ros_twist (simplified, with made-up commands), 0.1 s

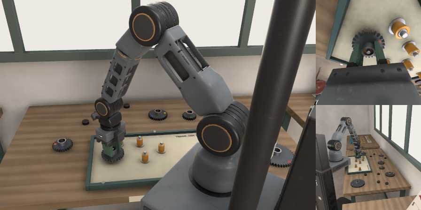R 452 19 49, 0 0 -100, 0 -100 0, 32. Base. Camera -138 577 710, 50 -70 -51, -81 -59 2

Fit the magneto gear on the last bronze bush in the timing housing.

twist: {linear: {x: -0.001, y: 0.000, z: -0.028}, angular: {x: 0.00, y: 0.00, z: 0.00}}
gripper: {position: 0.000}
cmd_vel: {linear: {x: 0.000, y: 0.000}, angular: {z: 0.00}}
